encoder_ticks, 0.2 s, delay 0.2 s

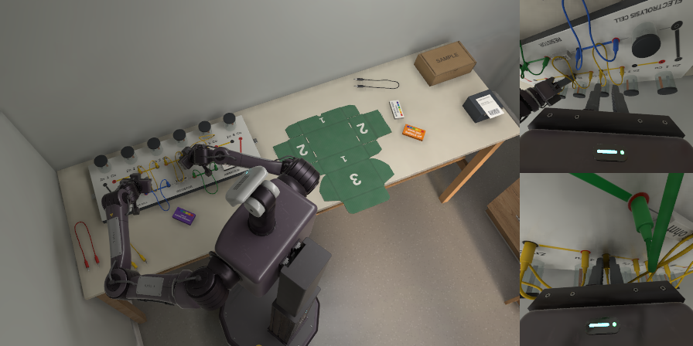R joints 17 25 -29 89 -14 -55 48, 630 -181 912, 66 0 -75, 0 100 0, 11. L joints 63 31 -68 79 -52 -13 68, 635 28 1014, 39 -51 -77, 79 61 0, 20. Torso joints 837. Base. Camera -222 353 2612, 28 -36 -89, -78 -62 0
2246,2330,1718,3058,1889,1425,2599,11,2763,2404,1277,2948,1458,1902,2821,20,837,0,0,2048

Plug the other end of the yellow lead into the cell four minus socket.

2243,2324,1736,3071,1862,1402,2604,0,2762,2410,1279,2961,1457,1897,2826,20,837,0,0,2048
